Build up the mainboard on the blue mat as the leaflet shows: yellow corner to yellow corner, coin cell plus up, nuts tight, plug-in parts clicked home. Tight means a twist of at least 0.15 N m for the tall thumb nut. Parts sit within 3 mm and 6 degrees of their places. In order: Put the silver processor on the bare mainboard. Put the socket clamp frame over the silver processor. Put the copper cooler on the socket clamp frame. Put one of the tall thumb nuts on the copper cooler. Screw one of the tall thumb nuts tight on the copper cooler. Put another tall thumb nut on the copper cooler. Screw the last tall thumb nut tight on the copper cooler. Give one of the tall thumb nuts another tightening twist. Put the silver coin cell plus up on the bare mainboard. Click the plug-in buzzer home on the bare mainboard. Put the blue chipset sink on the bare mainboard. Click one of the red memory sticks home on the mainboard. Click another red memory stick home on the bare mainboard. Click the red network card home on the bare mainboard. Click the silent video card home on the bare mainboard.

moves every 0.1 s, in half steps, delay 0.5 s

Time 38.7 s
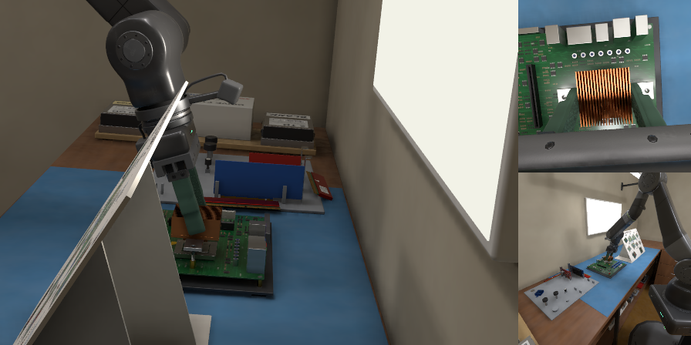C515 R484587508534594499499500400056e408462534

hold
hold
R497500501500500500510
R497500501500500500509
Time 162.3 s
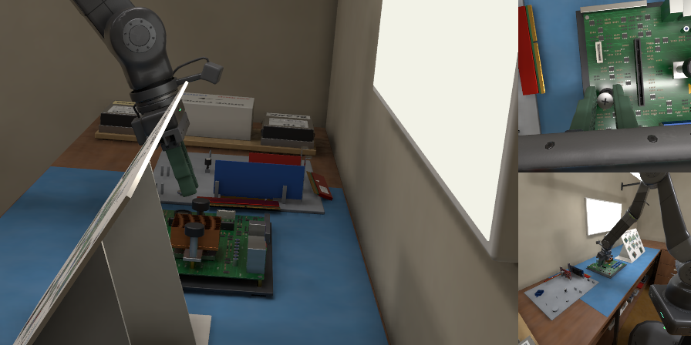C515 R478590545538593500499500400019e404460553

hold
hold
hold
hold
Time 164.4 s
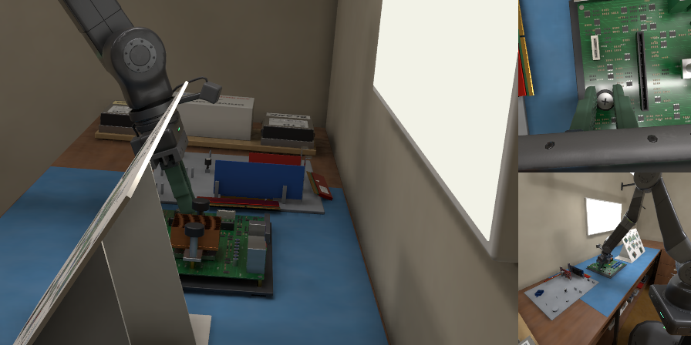C515 R478594545538593500498500400019e408462554

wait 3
R498496499
R497490501
R497486501
hold
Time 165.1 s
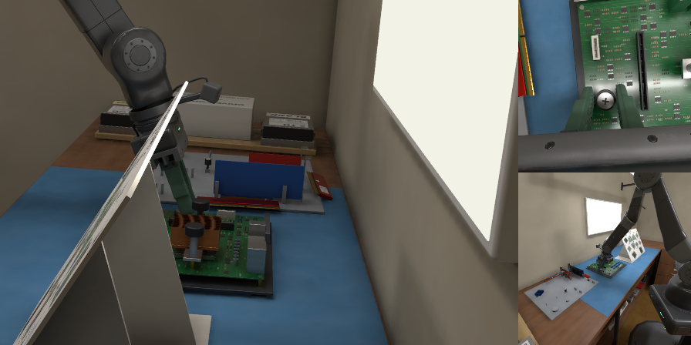C515 R478594545537593500498500400026e408462554

hold
R498498499500500500475
hold
hold
hold
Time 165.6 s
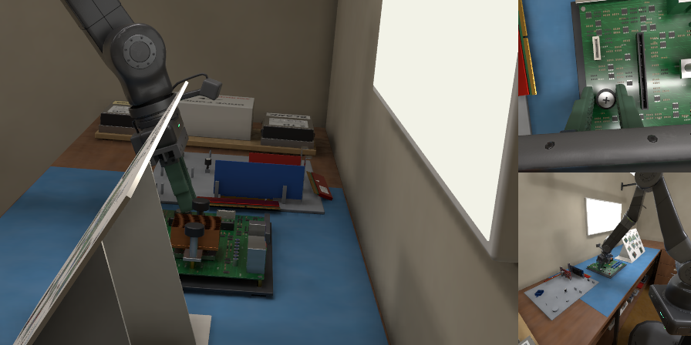C515 R478592545537593500499500400026e406461554

hold
hold
hold
R497502501
R497508501
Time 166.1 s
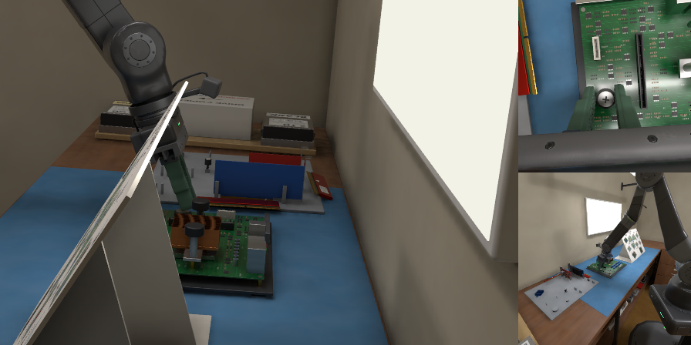C515 R478592545537593500499500400000e406461553

R498512499
R498512499
R498516499
R498520499
R498520499
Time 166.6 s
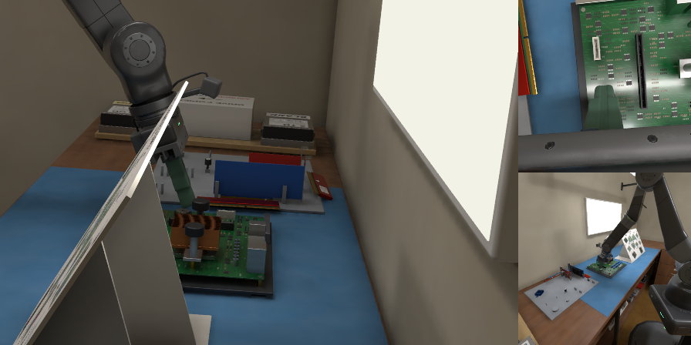C515 R478592545537593500499500400000e407461554

hold
R498508499
R498492499499500502500
R498488499
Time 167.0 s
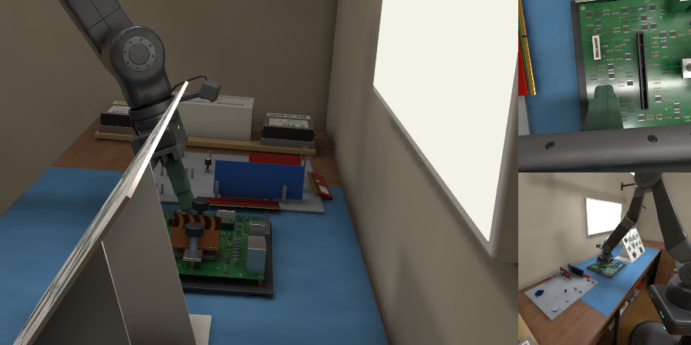C515 R478594545538592500499500400000e408462554

hold
hold
hold
R499470504
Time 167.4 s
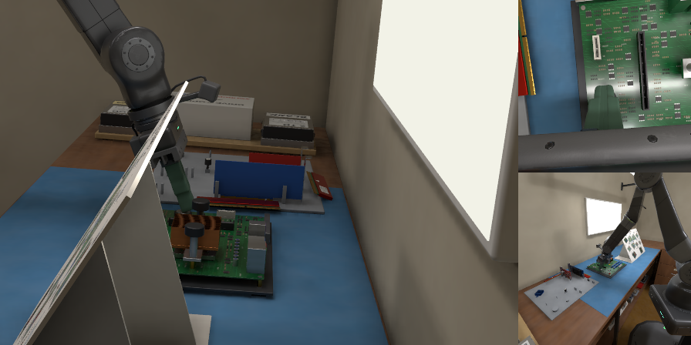C515 R478593545538593500498500400000e407461554

R500444513500498500500
R500442544500490500500
R501456578501484498524
R503472609501478498500
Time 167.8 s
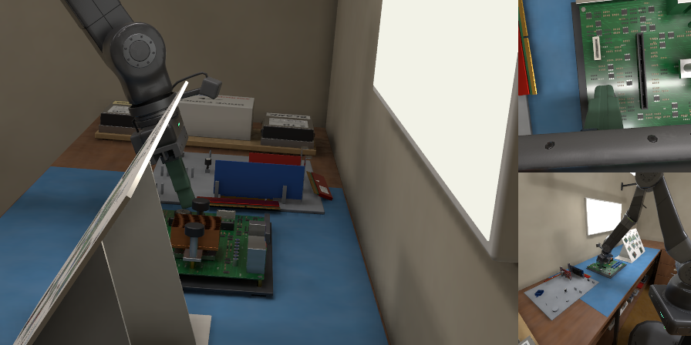C515 R478592545538593500499500400000e406461554

R505486627501474498500
R507494635501472496500
R506498637503472497500
R504500637503470497500
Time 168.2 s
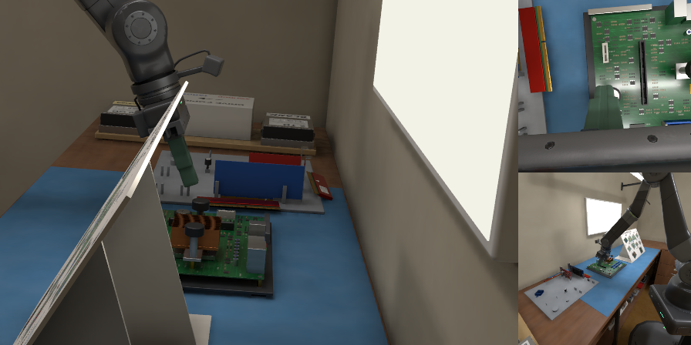C515 R478583552538593502503500400000e398456556

R504504637502472494500
R505508635502472494500
R505512627502474494500
R504512601504480495500
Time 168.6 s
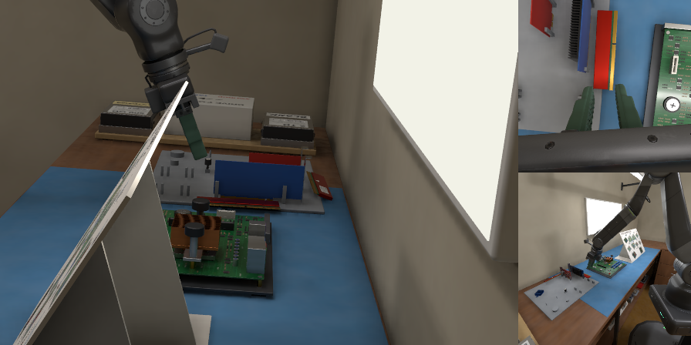C515 R480580579539592509522500403024e397457567

R501510570504486495500
R500504536501492496500
hold
R498498499502498501500
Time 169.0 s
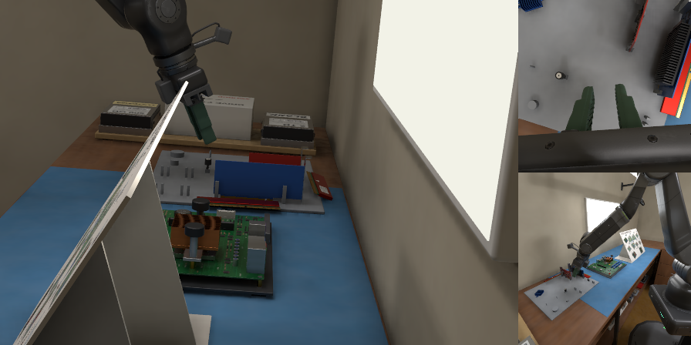C515 R482581608539590518542500409024e398462579

hold
hold
R498518499
R498536499
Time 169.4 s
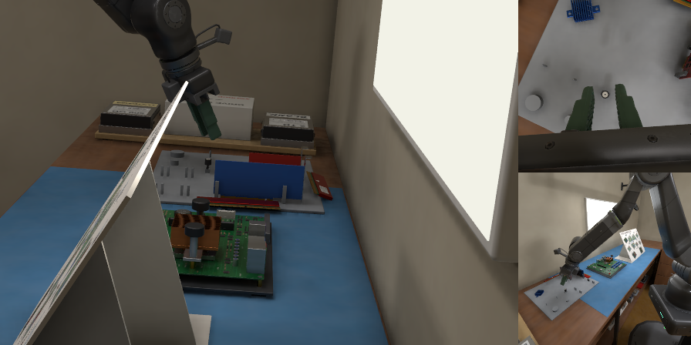C515 R482583622540589522550499413024e399464584

R499546497
R499542497
R498532499
R498522499
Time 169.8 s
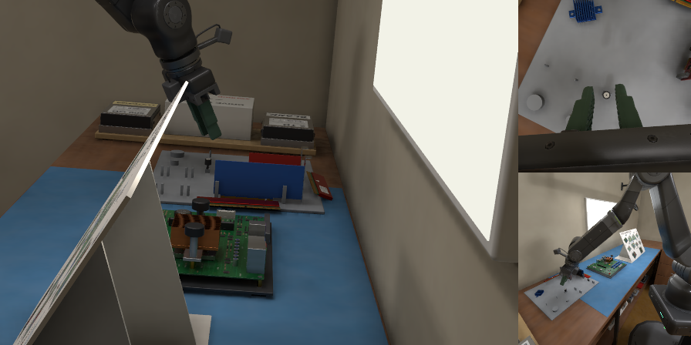C515 R482583621539589523551500414024e400465584

hold
R499502497
hold
hold
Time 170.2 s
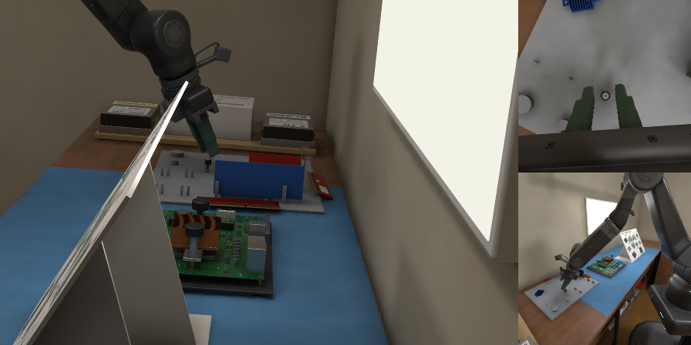C515 R482593621539589523551500414024e404469587

R500498500500500500476
hold
R498500499
hold
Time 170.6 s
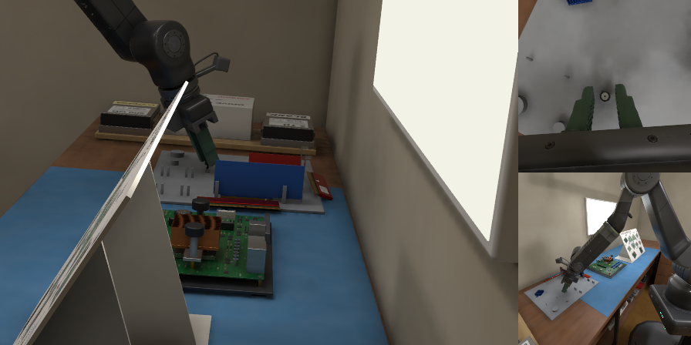C515 R482595621539589523551500414024e405470587

hold
hold
hold
hold
R499474497
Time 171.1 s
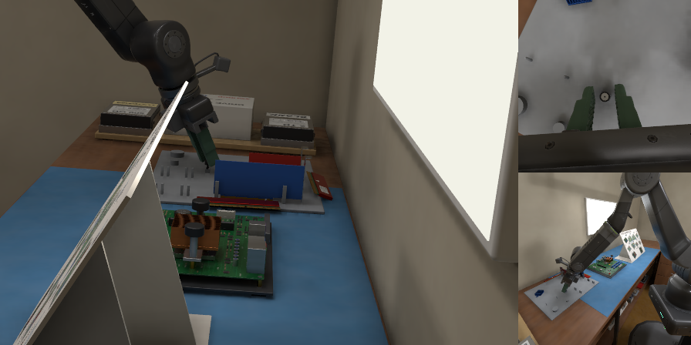C515 R482595621539589523551500414011e405470588

R496452492
R486456468
R476474439
R468486409500502500500
R460490389
R455490379
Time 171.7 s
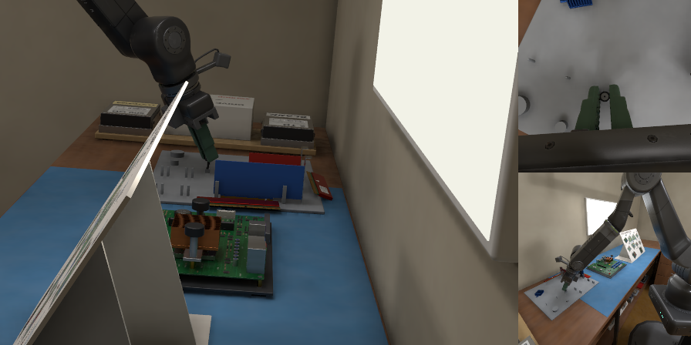C515 R482590621539589523551500414011e403467585

R455490377
R455490377
R455490379
R455490379499502502500
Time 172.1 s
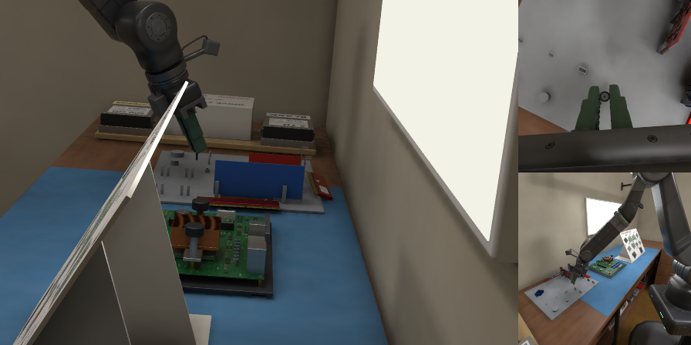C515 R475586603539589523550500413011e398460575

R457492379
R458496388
R463500403
R476516435
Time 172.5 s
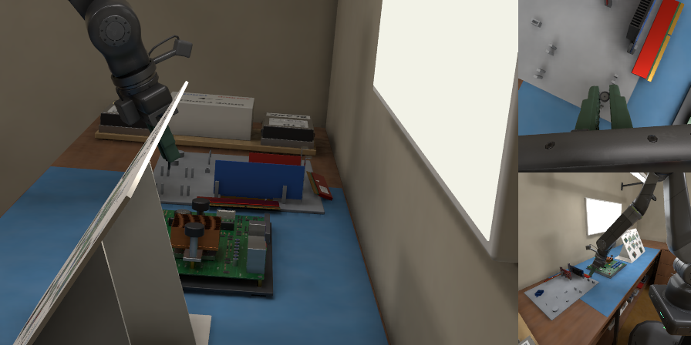C515 R466584576540589523550500413011e391454561

R488528466
R496524488498502499500
hold
hold
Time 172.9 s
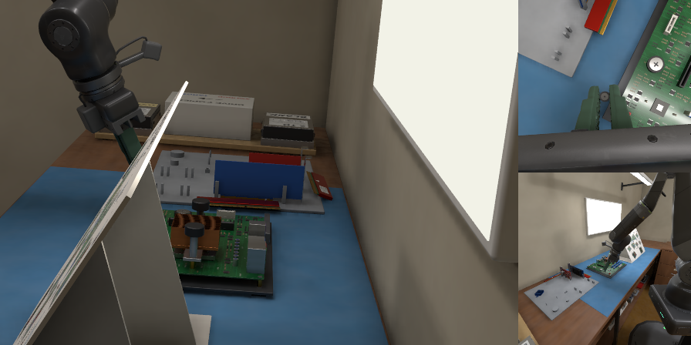C515 R457583552539589523549501413011e386450548

hold
R497502501
R499506502
R500510500
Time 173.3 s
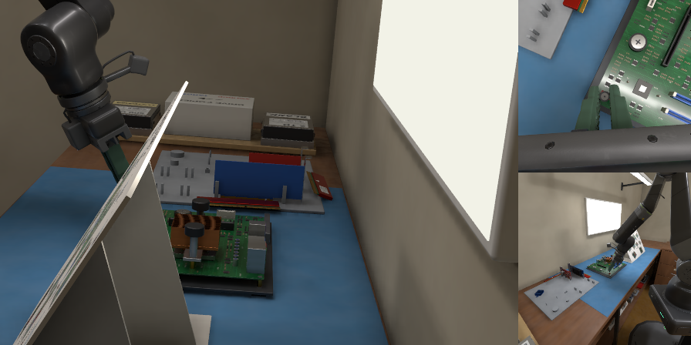C515 R455587548540589522548500413011e390452546

R500510500
R498510499
R498510499
R498510499
hold
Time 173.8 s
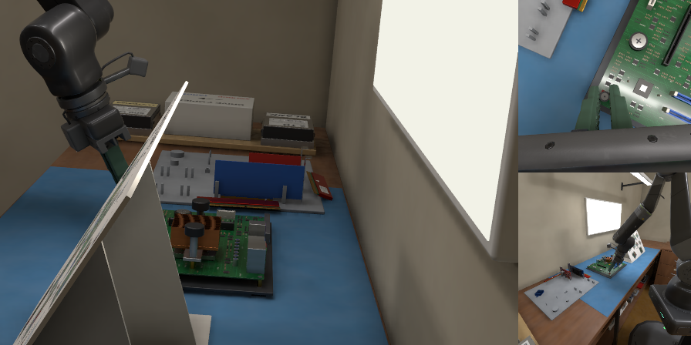C515 R455588548540589522549500413011e391452546

hold
R497508501
R499512502
R499516502
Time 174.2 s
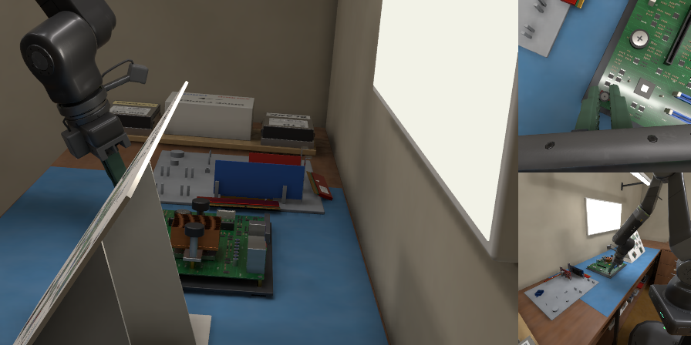C515 R455591548540589522548500413011e394453546

R498518499
R498518499
hold
hold
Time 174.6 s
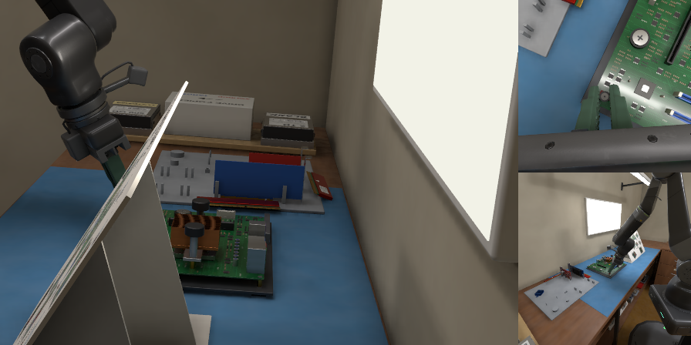C515 R455591548540589522548499413011e394453546

R497506501
R497498501
R498496499
hold
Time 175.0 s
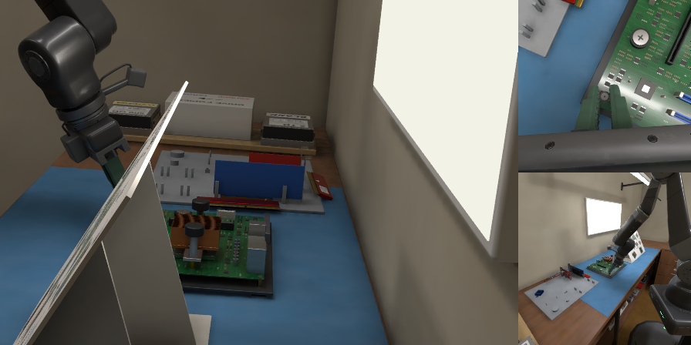C515 R455592548541589522548500413011e395454546

hold
R498498499
hold
hold
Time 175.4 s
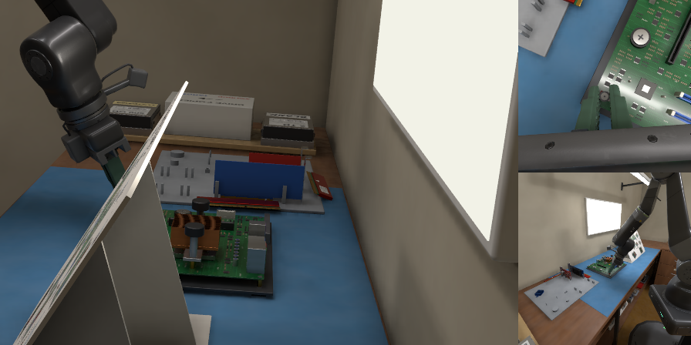C515 R455592548540589522548500413011e394454546

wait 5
R498498499500500500510
R498498499500500500509
hold
hold
R497494501
R499468502
R501444509
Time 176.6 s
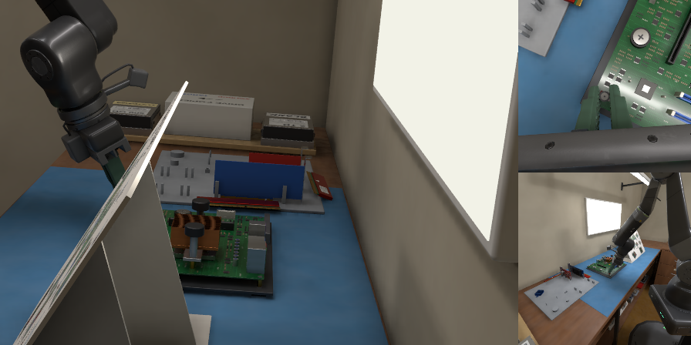C515 R455592548540589522548500412019e394454546

R514438528498498499500
R529448552496498501500
R546468581494500500500
R558486602492500497522
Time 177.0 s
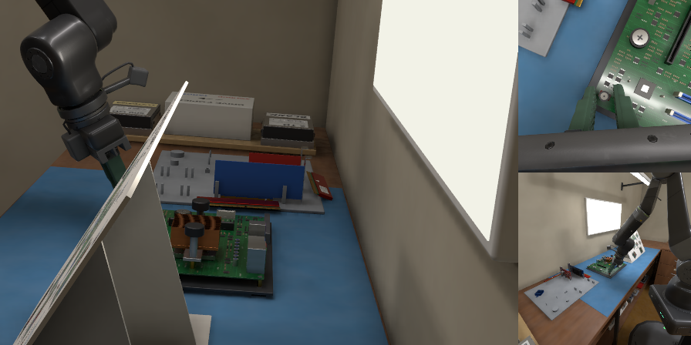C515 R456589548540589522548500413020e391452546

R563494612495498496500
R562494614499498496500
R562494614
R562496614505498498500
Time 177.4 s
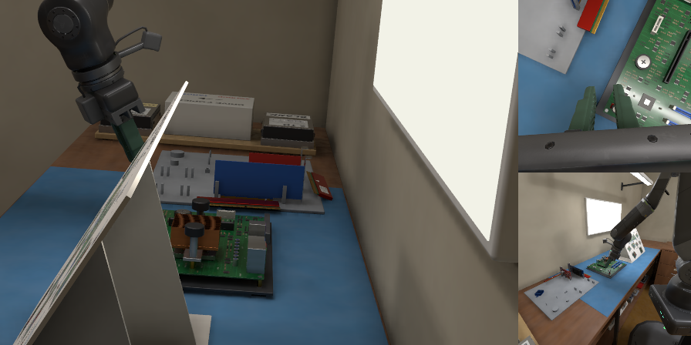C515 R462578558539590520549497413020e384450552

R562498614508496496500
R563500612507496498500
R563504612506496500500
R561508612504496501500
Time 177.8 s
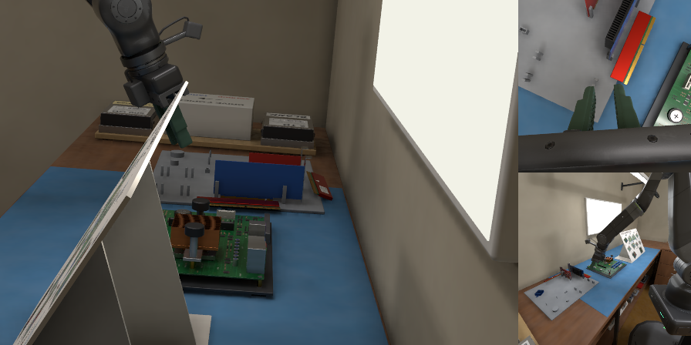C515 R476577583541590518550494414042e391454564

R559512611501496504500
R559516611499496508500
R557522606496498511500
R551524598494498513500
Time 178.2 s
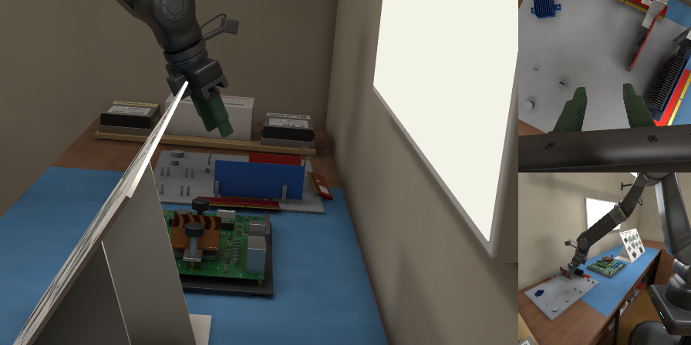C515 R490577608541588522553497415042e401462575

R539520577494498511500
R527514551496498507500
R512504525499498504500
hold
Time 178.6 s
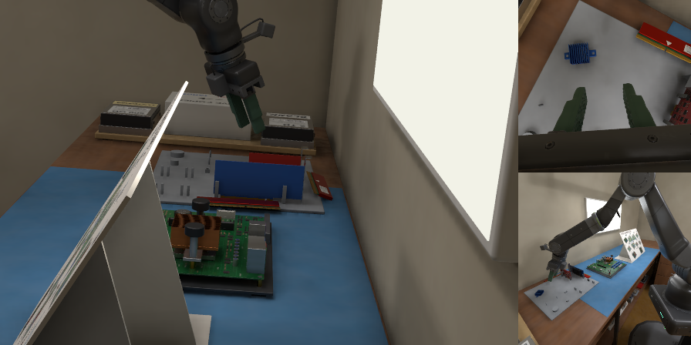C515 R503581632535591522555499416042e411476589

hold
hold
hold
hold
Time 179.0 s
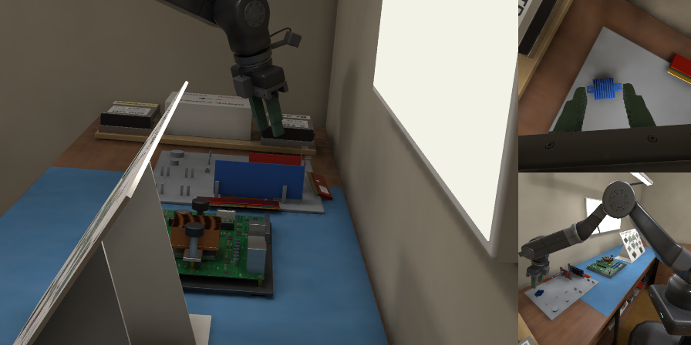C515 R509584645528594518556499417042e418488597

R501498498
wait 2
R498502499
R498516499
R498534499
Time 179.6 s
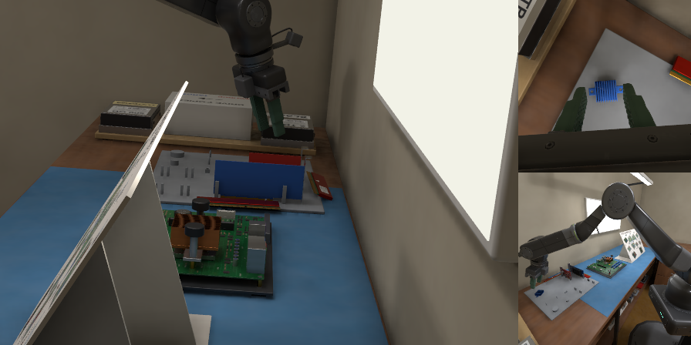C515 R510584645528594519556500417042e418488597

R498544499
R499544497
R499534497
R499520497
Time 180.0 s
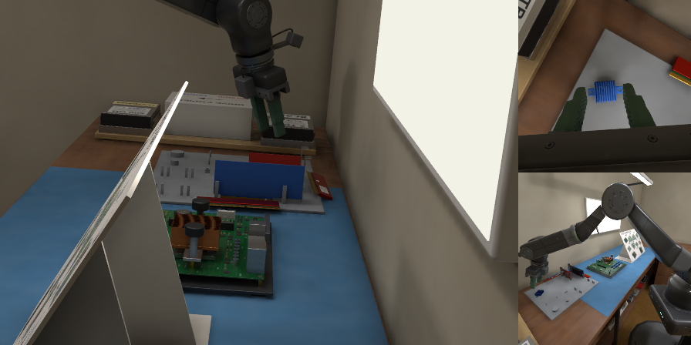C515 R510586645528594519556500417042e418489598

R498510499
hold
R498498499
hold
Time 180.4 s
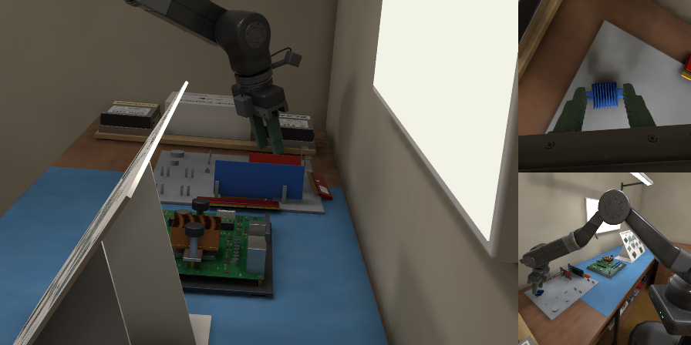C515 R510595644528594519556500417042e420493599

R498498499500500500475
R498498499
hold
hold
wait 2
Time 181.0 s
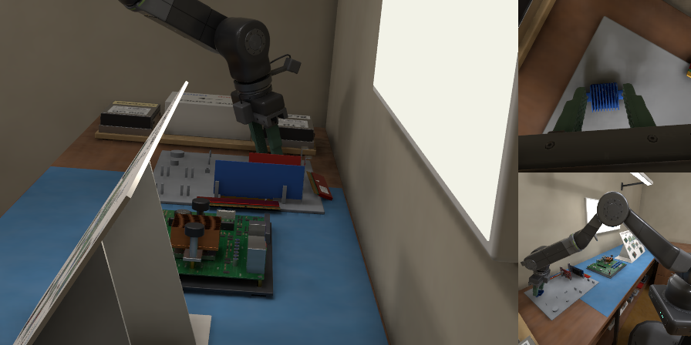C515 R510596644528594519556500417042e421494599

R499470497
R496440492
R488422475500504500500
R477422450500508500500
R465440416499514502500
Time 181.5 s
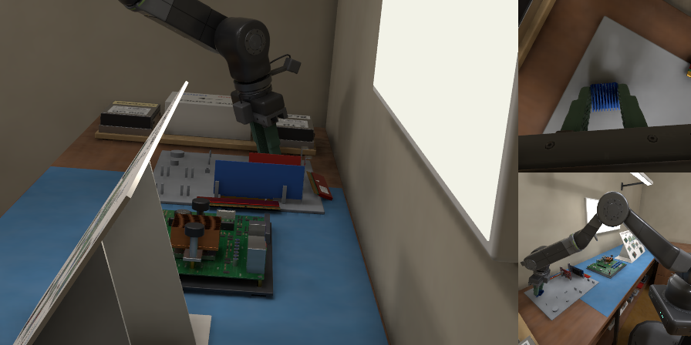C515 R510596644528594519556500417031e421494600

R455464391499518502500
R450480381499518502500
R448484381497520501500
R448490379497520501500
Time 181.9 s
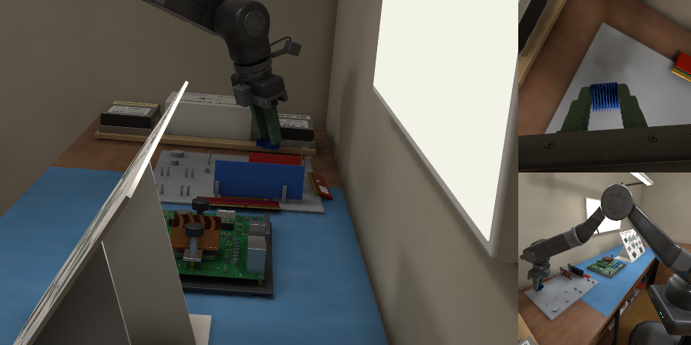C515 R508584641529594518554500416031e415483594

R447494378499520502500
R447496378499520502500
R448496381497520501500
R448500381498518499500
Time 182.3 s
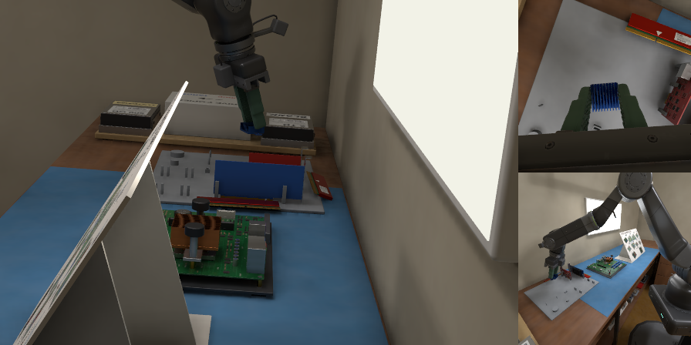C515 R498577618530594515543500410031e407468581

R448502381500518500500
R448502379500520500500
R448504379498520499500
R446508380498520499500
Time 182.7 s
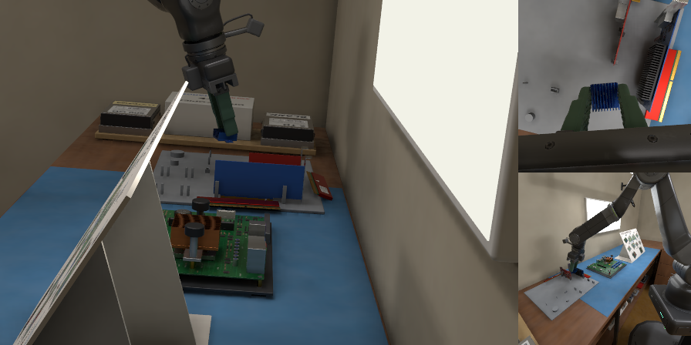C515 R487575591531595510529500404031e399459569

R449512383498520499500
R455522396498518499500
R461530415501514498500
R476542447500508500500
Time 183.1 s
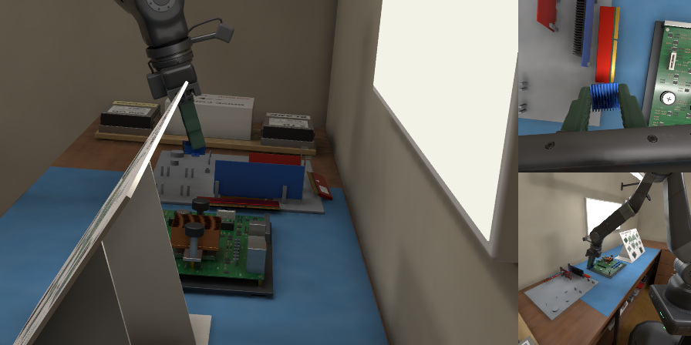C515 R476576565533594505515500401031e392453557

R489548475498504499500
R496534492
R498510499
hold
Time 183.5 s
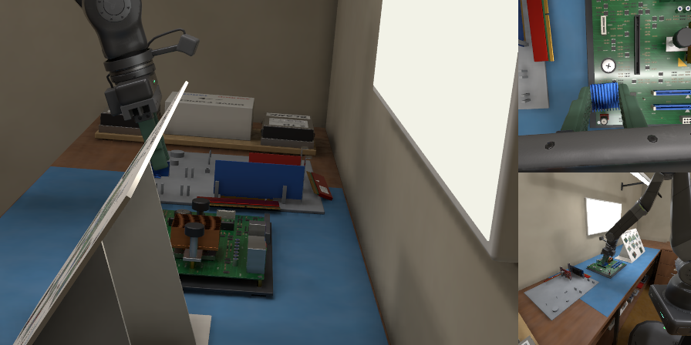C515 R465580541534594501501500400031e390452549

hold
hold
hold
hold
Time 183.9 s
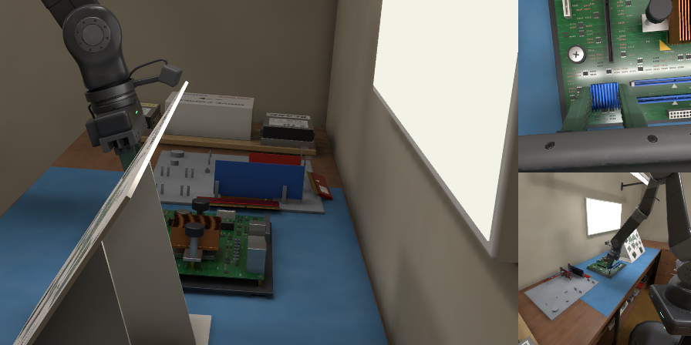C515 R463588536534594499499500400031e395454549

hold
R497500501
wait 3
R500500500
R500506500
R499510502
R499510502
R500510500
R498510499
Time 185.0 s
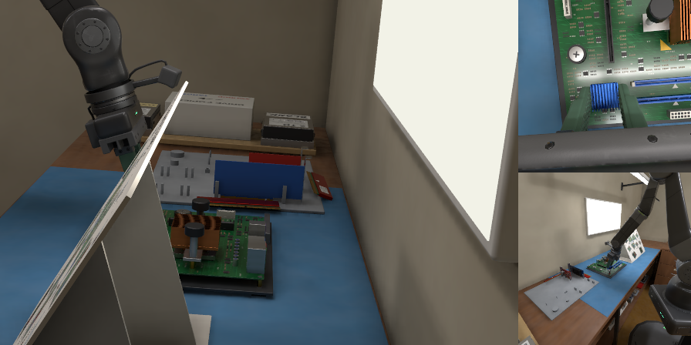C515 R463588536534594499499500400031e396454549

R498510499
R497508501
R497506501
hold
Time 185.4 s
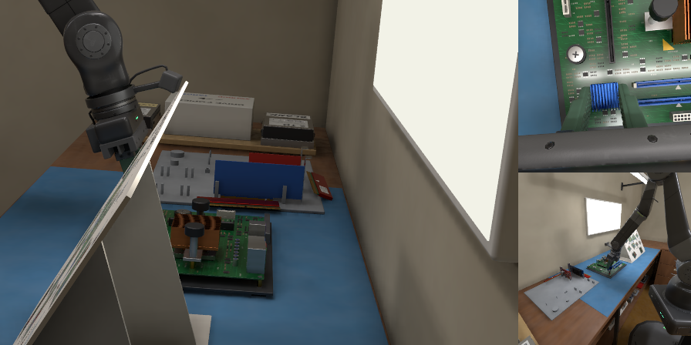C515 R463590537534594499499500400031e398456549

hold
R498508499
R498512499
R500516500
